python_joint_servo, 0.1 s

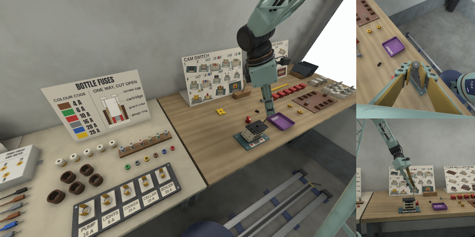R joints -16 20 117 -37 59 129, 628 -5 197, 1 -53 -85, -100 -2 0, 23. Torso joints 22. Base. Camera 55 238 602, 65 24 -72, 35 -94 0
arm.servo_j([-0.283, 0.349, 2.037, -0.640, 1.022, 2.248])
arm.gripper.move(0.023)
torso.move(0.022)
base.move(0.000, 0.000, 0.000)

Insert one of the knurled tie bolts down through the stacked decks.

arm.servo_j([-0.283, 0.367, 2.048, -0.649, 0.998, 2.266])
arm.gripper.move(0.017)
